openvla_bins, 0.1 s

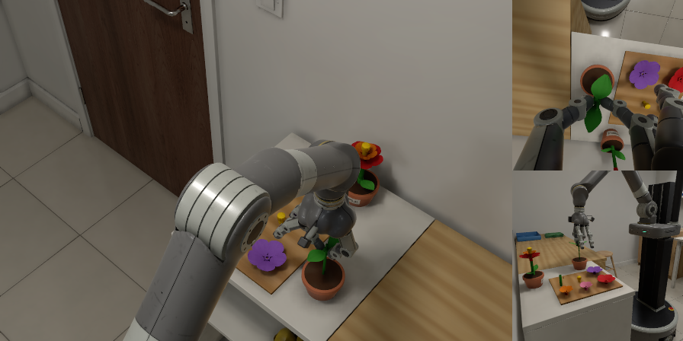R 149 163 1425, 5 62 78, -80 -45 41, 10, tips 0 -19 176, 30 103 172, 0 15 177, -30 103 172. Base. Camera 1337, -1 -67 -75

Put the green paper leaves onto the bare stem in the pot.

128 135 136 128 128 128 0 128 128 128 128 128 128 128 128 128 128 128 128 128 128 128
